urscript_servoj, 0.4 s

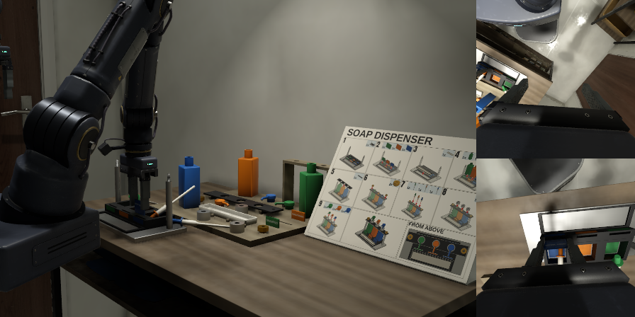R joints -5 34 1 120 -39 34 70, 383 -165 856, 0 0 -100, 48 88 0, 45. L joints -25 -8 -8 110 -20 84 20, 312 230 1123, 0 0 -100, 0 100 0, 110. Torso joints 519. Base. Camera -790 -903 1192, 92 37 -16, 37 -93 0
servoj([-0.0960, 0.5998, 0.0214, 2.1023, -0.6824, 0.5908, 1.2180]) # right
rq_move(150) # right
servoj([-0.4320, -0.1379, -0.1466, 1.9161, -0.3573, 1.4723, 0.3431]) # left
rq_move(0) # left
set_torso([0.519])
set_base([0.000, 0.000, 0.0000])

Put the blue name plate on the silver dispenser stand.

servoj([-0.0981, 0.6112, 0.0134, 2.1027, -0.6906, 0.5783, 1.2247]) # right
rq_move(160) # right
set_base([0.000, 0.000, 0.0006])
